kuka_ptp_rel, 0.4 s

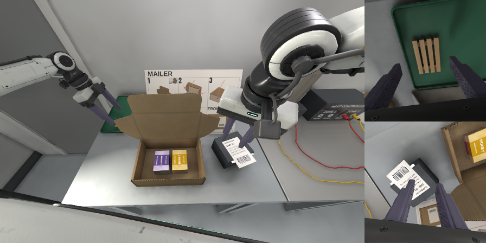R joints 124 32 -107 122 -72 79 -75, 366 -109 1062, 13 -5 -99, 35 94 0, 40. L joints 89 65 -96 75 109 -78 -71, 511 397 946, 5 -31 -95, 98 18 -1, 91. Torso joints 403. Base. Head 9 49. Camera 148 12 1369, 65 10 -75, 15 -99 0

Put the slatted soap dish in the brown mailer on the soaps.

R: PTP_REL {A1 -0.06, A2 0.01, A3 -0.03, A4 -0.11, A5 -0.02, A6 0.00, A7 -0.11}
L: PTP_REL {A1 -0.66, A2 -1.05, A3 0.08, A4 -1.24, A5 0.07, A6 0.33, A7 -0.33}
